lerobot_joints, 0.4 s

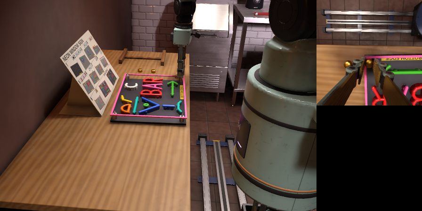R joints 68 60 99 -1 20 120, 324 -739 69, 0 -1 -100, 12 99 -1, 25. Torso joints 319. Base. Camera 330 779 694, 6 -87 -48, -100 -8 2
{"j1.pos": 68.2, "j2.pos": 60.1, "j3.pos": 99.2, "j4.pos": -0.8, "j5.pos": 20.4, "j6.pos": 119.6, "grip.pos": 14, "t1.pos": 318.9, "forward.pos": 0.0, "left.pos": 0.0, "turn_left.pos": 0.0}

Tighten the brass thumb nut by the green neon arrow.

{"j1.pos": 68.3, "j2.pos": 60.1, "j3.pos": 99.2, "j4.pos": 0.4, "j5.pos": 20.6, "j6.pos": 135.8, "grip.pos": 7, "t1.pos": 318.9, "forward.pos": 0.0, "left.pos": 0.0, "turn_left.pos": 0.0}
